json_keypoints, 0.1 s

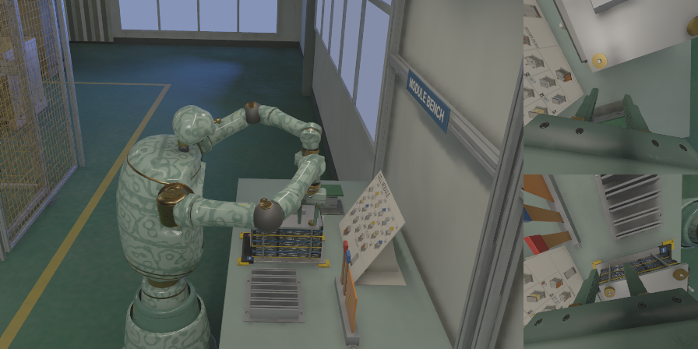R 534 -122 236, -1 0 -100, -99 11 1, 44. L 575 184 233, 0 -1 -100, -82 57 -1, 44. Base. Camera 288 -1688 1155, 5 90 -43, 100 -4 2
{"right": {"points": [535.1, -122.2, 355.9, 565.4, -125.5, 235.5, 502.3, -118.3, 236.2]}, "left": {"points": [574.2, 184.7, 352.8, 548.5, 202.0, 232.6, 600.9, 165.5, 233.1]}, "base": [0.0, 0.0, 0.000]}

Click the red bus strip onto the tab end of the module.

{"right": {"points": [582.2, -154.3, 355.2, 613.5, -157.9, 235.1, 550.3, -152.3, 235.3]}, "left": {"points": [569.4, 205.4, 357.2, 539.4, 213.4, 237.0, 600.8, 196.0, 237.4]}, "base": [0.0, -0.2, 0.000]}
